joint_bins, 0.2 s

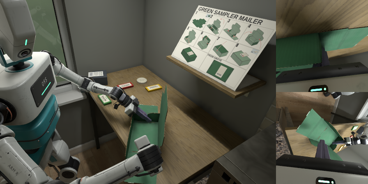R joints 60 35 -37 69 91 -93 -1, 574 -180 129, 4 65 -76, -42 70 57, 0. L joints 33 27 -44 101 13 -67 40, 619 145 20, 73 -10 -67, 14 99 0, 2. Torso joints 382. Base. Camera 506 -677 775, 4 83 -56, 100 -4 2

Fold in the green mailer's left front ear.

128 121 126 92 131 150 143 0 130 130 125 128 129 129 130 0 128 128 128 128
